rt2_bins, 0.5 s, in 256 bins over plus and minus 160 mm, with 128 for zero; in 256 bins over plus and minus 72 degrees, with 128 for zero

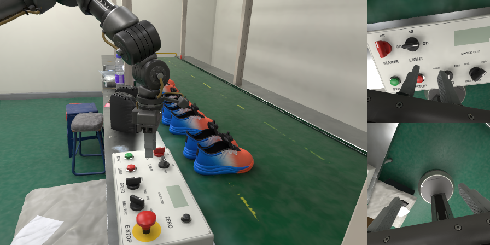R 457 14 1176, 0 0 -100, 0 -100 0, 110. L 408 609 909, 1 -1 -100, 42 -91 1, 36. Camera 760 105 1236, -42 83 -37, 88 47 5

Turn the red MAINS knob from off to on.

0 128 128 128 128 128 128 0 102 194 104 128 129 154 172
